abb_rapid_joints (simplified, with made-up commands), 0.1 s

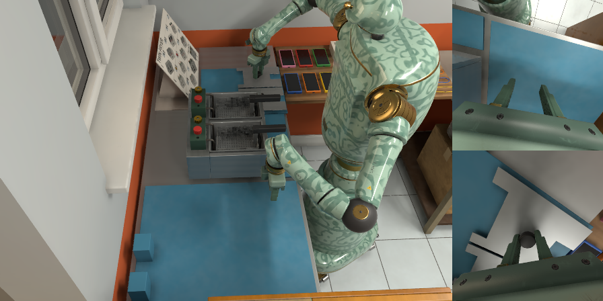R joints 49 81 -74 103 96 -74 90, 357 -468 33, 0 0 -100, -71 -70 0, 29. L joints 45 59 -48 123 111 -123 -83, 379 283 133, 1 0 -100, -1 100 0, 50. Torso joints 370. Base. Camera 553 1066 1226, -2 -66 -75, -100 4 -1
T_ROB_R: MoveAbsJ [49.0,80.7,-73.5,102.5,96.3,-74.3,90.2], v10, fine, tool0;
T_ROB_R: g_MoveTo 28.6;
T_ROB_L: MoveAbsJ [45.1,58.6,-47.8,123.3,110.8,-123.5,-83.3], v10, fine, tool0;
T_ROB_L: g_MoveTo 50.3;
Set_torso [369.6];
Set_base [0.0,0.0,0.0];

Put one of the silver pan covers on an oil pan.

T_ROB_R: MoveAbsJ [50.0,82.1,-72.6,104.2,98.0,-76.5,91.0], v80, fine, tool0;
T_ROB_R: g_MoveTo 0.0;
T_ROB_L: MoveAbsJ [45.1,58.7,-47.8,123.3,110.8,-123.4,-83.4], v10, fine, tool0;
